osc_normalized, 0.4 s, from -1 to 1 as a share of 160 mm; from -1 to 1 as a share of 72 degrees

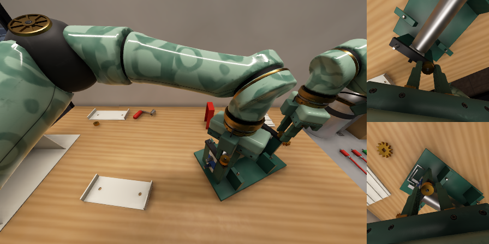R 469 -319 155, 1 0 -100, -96 29 -1, 33. L 378 -111 155, -1 0 -100, -67 -74 1, 25. Base. Head 1 42. Camera 199 0 447, 74 1 -67, 1 -100 0

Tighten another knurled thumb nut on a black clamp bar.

[-0.001, 0.001, 0.001, -0.004, 0.002, 0.450, 0.72, 0.000, 0.000, 0.000, 0.000, 0.000, 0.000, 0.72, 0.000, 0.000, 0.000, 0.000, 0.000]
